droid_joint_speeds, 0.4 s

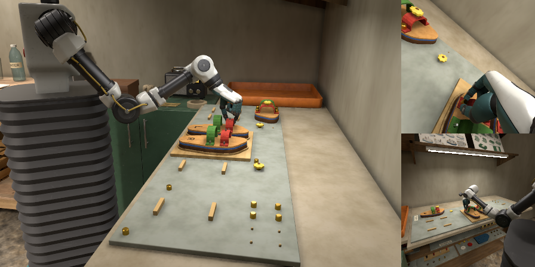R joints 32 3 89 -15 -87 26, 580 -299 73, 0 0 -100, 87 -50 0, 2, tips 16 34 124, 16 57 125, 7 45 63, -10 43 56, -22 42 51. Torso joints 349. Base. Camera 85 -1373 429, 31 89 -33, 94 -33 -1

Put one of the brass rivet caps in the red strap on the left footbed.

[0.00, 0.00, 0.00, 0.00, 0.00, 0.00, 0.96, -0.006, -0.038, 0.010, -0.006, 0.037, 0.012, 0.000, 0.000, 0.000, 0.000, 0.000, 0.000, 0.000, 0.000, 0.000, 0.000, 0.000, 0.000, 0.000]
